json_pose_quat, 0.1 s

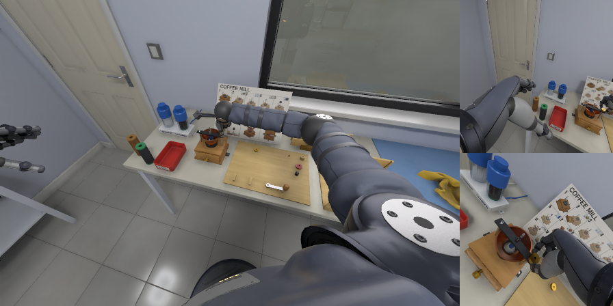R 671 -227 159, 0 1 -100, 94 -34 0, 9, tips 9 30 124, 19 63 126, 7 45 70, -10 42 61, -22 41 56. L 542 296 401, 28 -70 -65, -95 -12 -28, 96, tips 15 12 123, 21 -106 124, 4 -106 125, -13 -107 122, -28 -104 102. Base. Head -24 49. Camera 122 -32 672, 60 -27 -75, -41 -91 0
{"right": {"position": [0.671, -0.227, 0.159], "rotation": [0.002, -0.819, -0.574, -0.003], "gripper": 0.009, "thumb": [0.009, 0.030, 0.124], "index": [0.019, 0.063, 0.126], "middle": [0.007, 0.045, 0.070], "ring": [-0.010, 0.042, 0.061], "little": [-0.022, 0.041, 0.056]}, "left": {"position": [0.542, 0.296, 0.401], "rotation": [0.163, 0.644, -0.642, 0.383], "gripper": 0.096, "thumb": [0.015, 0.012, 0.123], "index": [0.021, -0.106, 0.124], "middle": [0.004, -0.106, 0.125], "ring": [-0.013, -0.107, 0.122], "little": [-0.028, -0.104, 0.102]}, "base": [0.000, 0.000, 0.000], "head": [-0.418, 0.853]}

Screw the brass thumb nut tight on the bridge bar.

{"right": {"position": [0.670, -0.227, 0.159], "gripper": 0.000, "thumb": [0.017, 0.035, 0.123], "index": [0.016, 0.060, 0.124], "little": [-0.022, 0.041, 0.055]}}
